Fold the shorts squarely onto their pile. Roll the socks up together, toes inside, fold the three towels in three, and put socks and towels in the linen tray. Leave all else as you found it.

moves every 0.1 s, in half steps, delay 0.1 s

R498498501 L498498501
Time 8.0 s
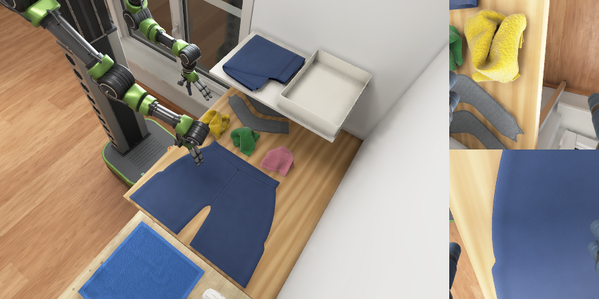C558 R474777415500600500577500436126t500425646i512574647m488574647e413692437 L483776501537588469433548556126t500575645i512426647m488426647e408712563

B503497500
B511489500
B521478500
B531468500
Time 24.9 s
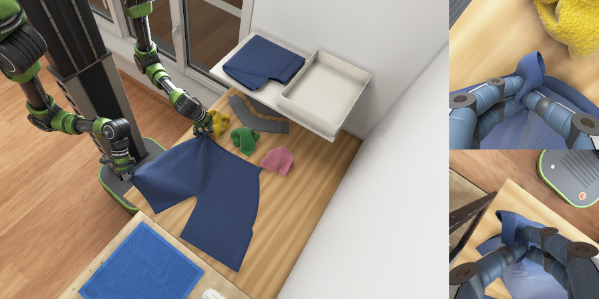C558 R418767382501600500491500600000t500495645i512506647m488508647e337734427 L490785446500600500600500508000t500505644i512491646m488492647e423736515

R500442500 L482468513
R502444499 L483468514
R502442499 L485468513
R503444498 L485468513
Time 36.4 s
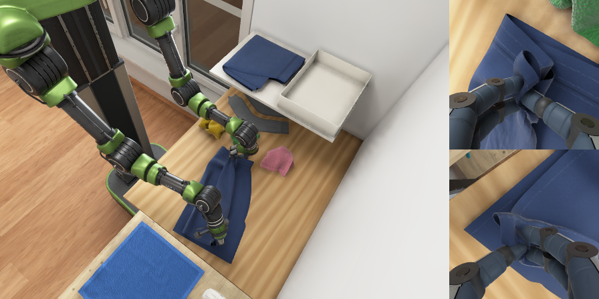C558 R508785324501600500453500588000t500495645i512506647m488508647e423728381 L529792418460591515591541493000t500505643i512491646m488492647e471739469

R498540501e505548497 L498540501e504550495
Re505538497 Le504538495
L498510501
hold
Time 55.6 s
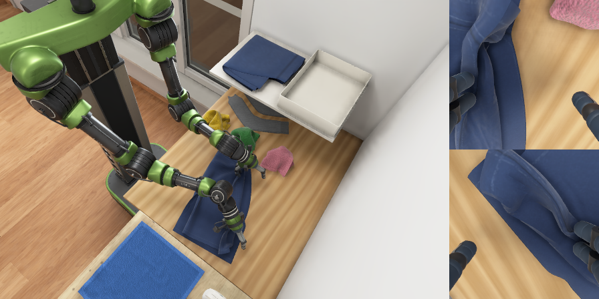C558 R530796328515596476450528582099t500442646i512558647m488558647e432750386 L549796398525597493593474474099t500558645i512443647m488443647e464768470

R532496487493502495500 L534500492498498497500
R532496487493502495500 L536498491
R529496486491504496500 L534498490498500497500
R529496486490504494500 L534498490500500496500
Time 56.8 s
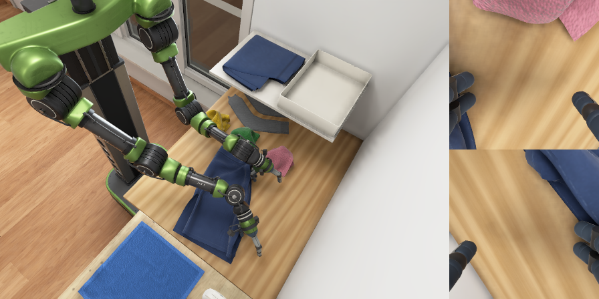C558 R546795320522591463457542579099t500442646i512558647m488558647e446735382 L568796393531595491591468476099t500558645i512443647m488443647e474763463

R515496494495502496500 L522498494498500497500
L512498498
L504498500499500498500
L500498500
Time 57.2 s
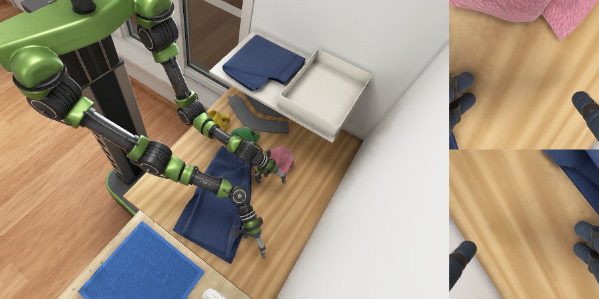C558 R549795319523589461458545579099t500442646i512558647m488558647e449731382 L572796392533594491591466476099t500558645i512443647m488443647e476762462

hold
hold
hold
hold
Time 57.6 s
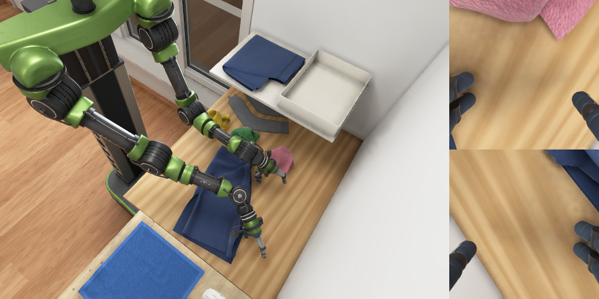C558 R549795319523589461458545579099t500442646i512558647m488558647e449731382 L572796392533594491591466476099t500558645i512443647m488443647e476762462

R496496500
R494496501
hold
hold
R496496500
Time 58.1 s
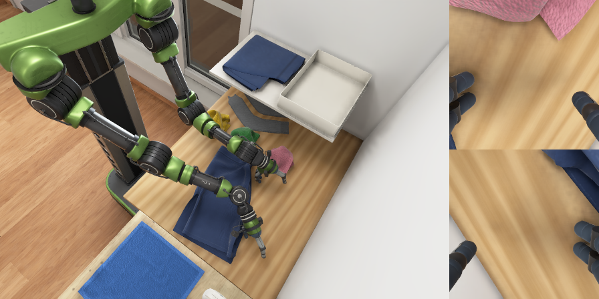C558 R549795319523589461458545579099t500442646i512558647m488558647e448731382 L572796392533594491591466476099t500558645i512443647m488443647e476762462

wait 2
R489478501501498502500t500508500i500492500m500492500 L494484501501500502500t500492500i500509500m500508500
R480460502505498504500t500511500i500489500m500489500 L489466504501500506500t500488500i500512500m500511500
R460440507508498507500t500511500i500489500m500489500 L476448511503500510500t500488500i500512500m500511500
R439430510512496509500t500510500i500489500m500489500 L465436520504500511500t500490500i500505500m500511500
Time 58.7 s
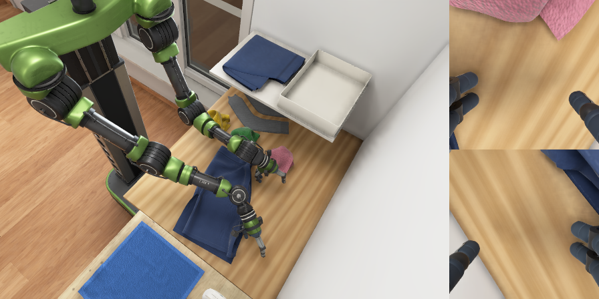C558 R547791319522590462457544579084t500450646i512550647m488550647e445736382 L571794393531595491592468476083t500550646i512451647m488450647e476762461

R420426513515494510500t500507500i500494500m500494500 L456434527505500513500t500492500i500507500m500506500
R410430512515494510500t500502500i500498500m500498500 L452434532503500514500t500497500i500503500m500502500
R402438510515494510500t500506500i500495500m500495500 L447442537503500514500t500493500i500507500m500505500
R397448506516494512500t500518497i500486498m500486498 L445448541503500514500t500482497i500514499m500515498
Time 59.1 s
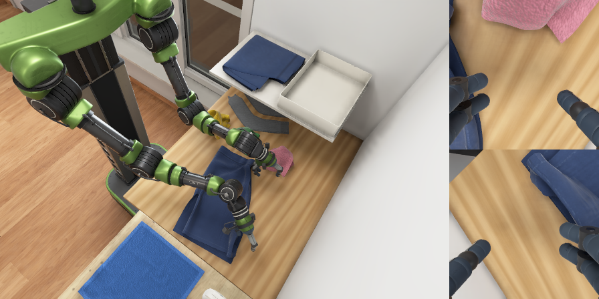C558 R535779321518594470453535581070t500457646i512543647m488543647e435747383 L564783397524597493594475475068t500542646i512457647m488457647e475763462

R393456501517494513500t500505500i500496500m500496500 L442456544504500511500t500501500i500501500m500501500
R392462500516494512500t500496500i500502500m500502500 L442460544504500511500t500505500i500498500
R391466498515494510500 L441464545503500510500
R388470497515494510500i500504500m500504500 L442468547503500510500
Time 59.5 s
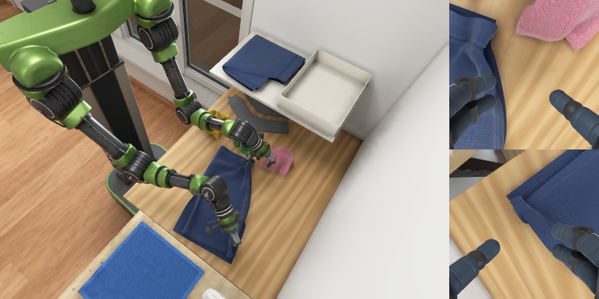C558 R517772322513597479448524582059t500462645i512539647m488538647e426753382 L554776404517598495595482475062t500539645i512461646m488461647e472765465

R387472495512496509500 L440470548503500510500m500499500
R387474495512496509500 L440470548503500510500
R388476497512496509500 L440472548502500508500
R391476495511496507500 L442474547502500508500
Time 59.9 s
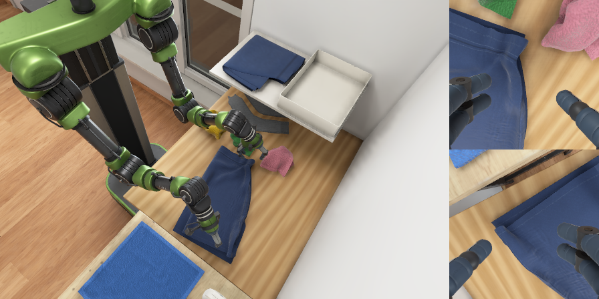C558 R498768321509599487445516582066t500458645i512541647m488541646e417758381 L544771412512599496596487475065t500542645i512459646m488459647e469767469

R406480496508496507500 L450478542
R425484497507498505500 L462482533503500505500
R453490499 L475490521
hold
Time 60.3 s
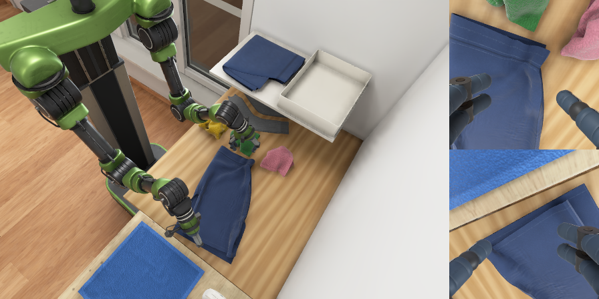C558 R483765320506599492442510581066t500458645i512541647m488541646e412760380 L536767418509600497596490474066t500542645i512459646m488459647e466768471

hold
hold
hold
hold
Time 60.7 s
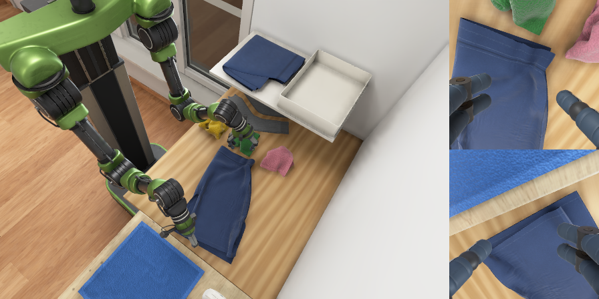C558 R482765320505600493442509581066t500458645i512541647m488541646e412761380 L535767419509600498596491474066t500542645i512459646m488459647e466768471

hold
R501500502
hold
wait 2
R502498503t500504500i500496500m500496500 L494498494493496504500t500496500i500504500m500504500
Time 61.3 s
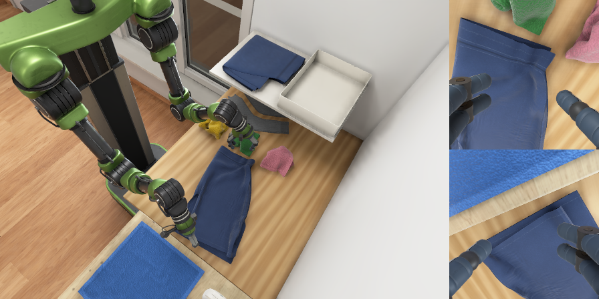C558 R482765320505600493442509581066t500458645i512541647m488541646e412760380 L536767419509600498596491474066t500542645i512459646m488459647e466768471

R506498506500502500500t500505500i500495500m500495500 L490496487487490505500t500495500i500505500m500505500
R509500508500506500500t500501500i500499500m500499500 L484496477478482510500t500499500i500501500m500501500
R513500511500508500500t500509499i500493500m500493500 L479496468471476514500t500491499i500507499m500507499
R516500512500508500500t500502500i500498500m500498500 L476496463466472517500t500499500i500501500m500501500
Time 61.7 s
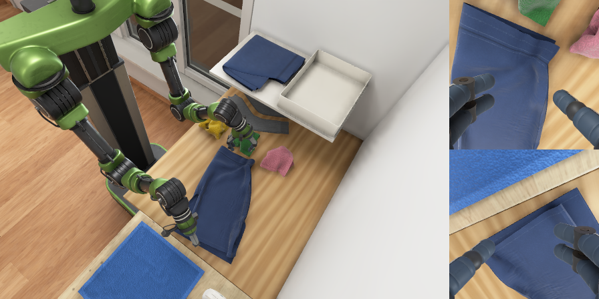C558 R484765321505600493445509583059t500462645i512538647m488538647e413760380 L533767415504599488598494483058t500538645i512463646m488463647e466768471

R519500512500508500500t500509498i500493499m500493499 L478496462464472518500t500491499i500507500m500507499
R519500512501508502500t500498500i500501500m500501500 L481494463464470518500t500502500i500499500m500499500
R517500513501510502500i500501500m500501500 L483492462464470518500i500499500
R517498513500510500500 L483488462465470520500
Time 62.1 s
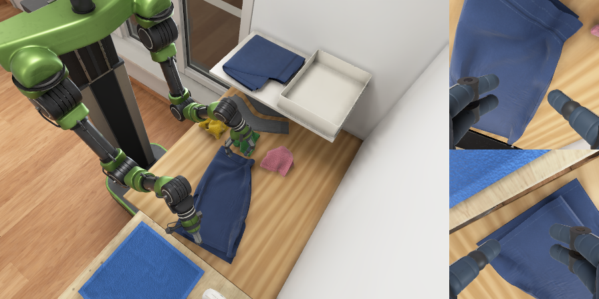C558 R487765323504600493449508586053t500465645i512535646m488535646e415759381 L530766407498594465600504503053t500535645i512465646m488465646e466768472

R517500513502510499500 L485486462467470519500
R517500513502508499500 L486484464468470521500
R517500513502508499500 L489484465468470521500
R519500512500508500500 L490482466468470521500
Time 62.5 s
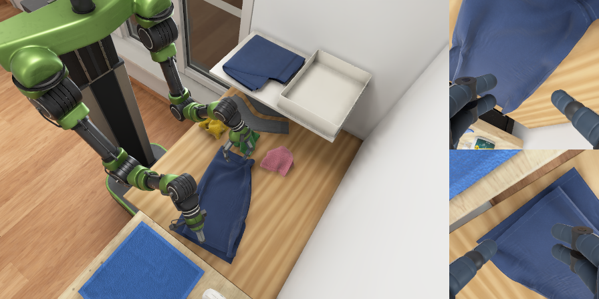C558 R490765325504600493453508588055t500464645i512535646m488535646e417758381 L528764401495586450597515517055t500536645i512465646m488464646e466768472

R519500512500510500500 L493480467468470521500
R519500512500510500500 L494478469468468521500
R517500513500510500500 L495478471469468522500
R517500513502508499500 L496478472470468524500
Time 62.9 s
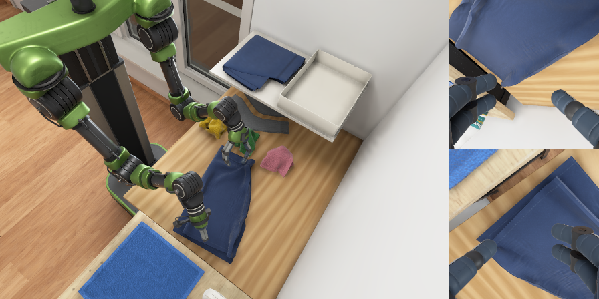C558 R493766327503600493458507591055t500464645i512535646m488535646e420757382 L527760395496575434590531530055t500536645i512465646m488464646e466768472

R516500512502508499500 L499478473470470524500
R516500512502508499500 L500476475470468524500
R517500513500510500500 L501476477472468523500
R517500513500510500500 L503476480472468523500
